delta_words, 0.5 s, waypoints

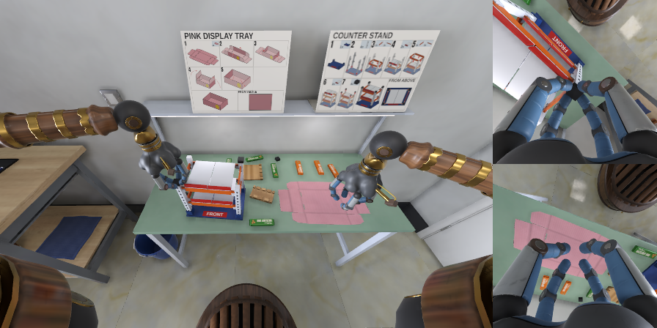R 398 579 359, 0 100 0, -91 0 42, 32, tips 0 -26 179, 26 0 179, 0 26 179, -26 0 179. L -275 506 397, 9 100 2, -7 2 -100, 22, tips 0 20 178, 21 1 178, 1 -21 178, -20 0 177. Base. Head 0 46. Camera 766, 0 72 69, 100 0 0

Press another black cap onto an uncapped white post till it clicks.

R right 1 down 1 ccw 1 close 1t500500500i499500499m500499499r501500500 L down 3 near 1 tipaway 0 open 1t500501500i501500500m500499500r499500500 B500500500 E499501
